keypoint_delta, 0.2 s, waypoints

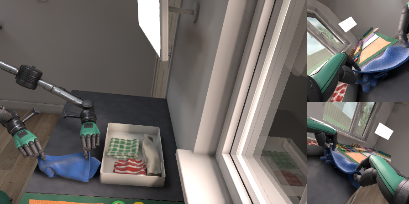R -337 763 942, 55 80 -23, 44 -52 -73, 0, tips 15 40 123, 19 56 124, 7 45 63, -10 43 56, -22 42 51. L -170 742 962, 17 85 -50, -14 53 84, 0, tips 9 -39 123, 16 -54 124, 7 -45 63, -10 -43 56, -22 -42 51. Base. Camera 808, 6 44 90, 99 -13 0

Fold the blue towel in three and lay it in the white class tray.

R500484498498504508503500501t502518492i501484493m500500500r500500500l500500500 L501487501500501502500502501t508479492i504519491m500500501r500500500l501501501
